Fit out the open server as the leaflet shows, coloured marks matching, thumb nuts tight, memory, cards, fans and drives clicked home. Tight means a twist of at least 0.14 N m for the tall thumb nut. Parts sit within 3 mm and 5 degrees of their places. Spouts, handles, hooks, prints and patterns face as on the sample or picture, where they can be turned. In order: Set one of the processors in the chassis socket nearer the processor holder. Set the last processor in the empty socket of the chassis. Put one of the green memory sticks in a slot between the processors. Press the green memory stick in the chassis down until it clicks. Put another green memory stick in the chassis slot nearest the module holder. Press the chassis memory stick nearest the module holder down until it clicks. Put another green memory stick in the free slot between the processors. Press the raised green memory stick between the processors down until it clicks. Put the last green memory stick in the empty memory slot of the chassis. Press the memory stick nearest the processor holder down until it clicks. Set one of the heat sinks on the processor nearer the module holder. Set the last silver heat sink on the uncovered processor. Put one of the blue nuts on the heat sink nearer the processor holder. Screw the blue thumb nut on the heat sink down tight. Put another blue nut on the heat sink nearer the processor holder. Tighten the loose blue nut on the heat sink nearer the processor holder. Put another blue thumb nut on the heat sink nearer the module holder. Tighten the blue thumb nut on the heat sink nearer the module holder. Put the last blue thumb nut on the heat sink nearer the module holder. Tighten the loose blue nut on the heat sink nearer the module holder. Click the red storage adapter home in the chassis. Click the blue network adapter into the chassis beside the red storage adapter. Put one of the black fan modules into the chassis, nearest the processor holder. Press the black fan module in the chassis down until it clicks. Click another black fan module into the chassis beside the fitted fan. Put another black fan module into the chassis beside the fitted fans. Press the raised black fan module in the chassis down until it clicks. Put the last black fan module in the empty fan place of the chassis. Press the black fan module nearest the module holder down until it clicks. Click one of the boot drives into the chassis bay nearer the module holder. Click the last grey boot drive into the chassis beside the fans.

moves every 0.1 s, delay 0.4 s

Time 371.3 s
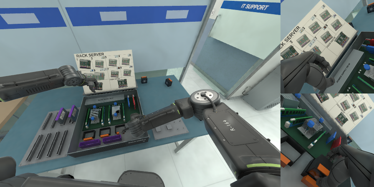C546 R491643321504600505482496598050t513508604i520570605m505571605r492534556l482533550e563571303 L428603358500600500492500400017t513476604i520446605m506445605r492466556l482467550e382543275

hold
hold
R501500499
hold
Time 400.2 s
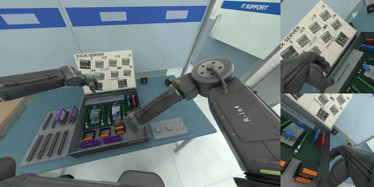C546 R498626318501600502516498599052t512507604i520572605m506572605r491533556l482533550e555540305 L428604358500600500492500400017t513476604i520446605m506445605r492466556l482467550e382543275

R572500503499521500500e542487483
R572500503500521500500e545492481
R572500503500521500500
R572500504500521500500
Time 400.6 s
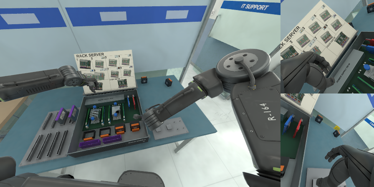C546 R522626320501600502540498592052t512507604i520572605m506572605r491533556l482533550e570534303 L428603358500600500492500400017t513476604i520446605m506445605r492466556l482467550e382543275

R572500504500521499500
R572500504500521499500
R572499504500520500500e546508465
R572500503500520500500e546513462
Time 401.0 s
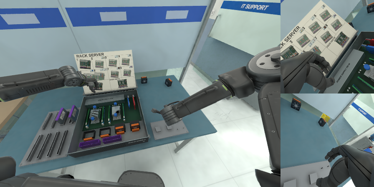C546 R546626322501600501561499579052t512507604i520572605m506572605r491533556l482533550e586530296 L428604358500600500492500400017t513476604i520446605m506445605r492466556l482467550e382543275

R572501503500520500500e540515463
R571502503500520500500e533515466
R568504504500520500500e527516470
R564506504501519499500e522520475
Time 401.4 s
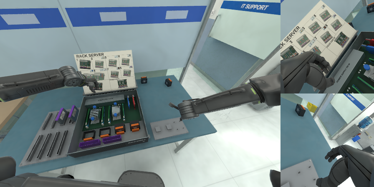C546 R571626324501600500578499562052t512507604i520572605m506572605r491533556l482533550e602531286 L428604358500600500492500400017t513476604i520446605m506445605r492466556l482467550e382543275

R553510502501515499500e516522482
R539513501500511499500e511521488
R523510500e506516494
R510506500500503499500
